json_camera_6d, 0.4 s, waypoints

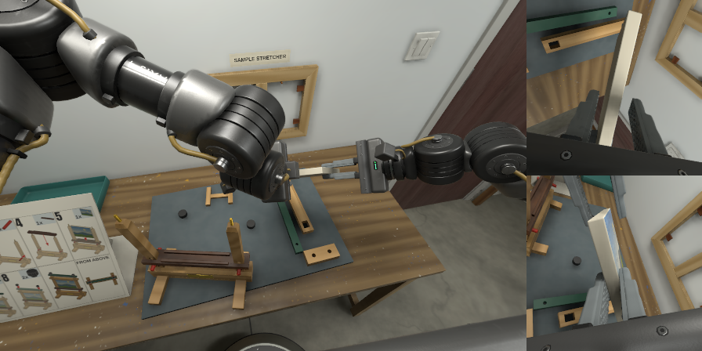R 153 -10 536, -81 10 57, -8 -100 5, 14. L 52 -4 523, 32 2 95, -8 -100 5, 36. Base. Camera 696, 0 -66 -75
{"right": {"position": [0.153, -0.010, 0.536], "rotation": [-0.576, 0.003, -0.818, -0.080, -0.995, 0.053], "gripper": 0.014}, "left": {"position": [0.052, -0.004, 0.523], "rotation": [-0.943, 0.090, 0.321, -0.077, -0.996, 0.051], "gripper": 0.036}, "base": [0.000, 0.000, 0.000]}

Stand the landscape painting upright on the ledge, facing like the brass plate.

{"right": {"position": [0.153, -0.010, 0.536], "rotation": [-0.574, 0.003, -0.819, -0.079, -0.996, 0.052], "gripper": 0.010}, "left": {"position": [0.055, -0.003, 0.535], "rotation": [-0.943, 0.089, 0.321, -0.077, -0.996, 0.051], "gripper": 0.036}, "base": [0.000, 0.000, 0.000]}
